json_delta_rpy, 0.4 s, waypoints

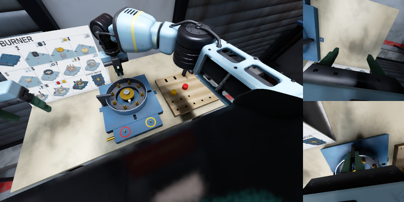R 626 -25 79, 0 0 -100, 0 -100 0, 10. L 479 303 137, 0 0 -100, 1 100 0, 87. Base. Head -22 58. Camera 184 -26 454, 49 -20 -85, -37 -93 0

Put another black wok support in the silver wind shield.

{"right": {"position": {"x": 0.2, "y": 0.2, "z": -9.8}, "grip": 0.00}, "left": {"position": {"x": -0.1, "y": -0.1, "z": -0.2}}, "base": {"forward": -0.1, "left": -0.1, "turn_left": 0.0}, "head": {"pan": 0.1, "tilt": 0.0}}
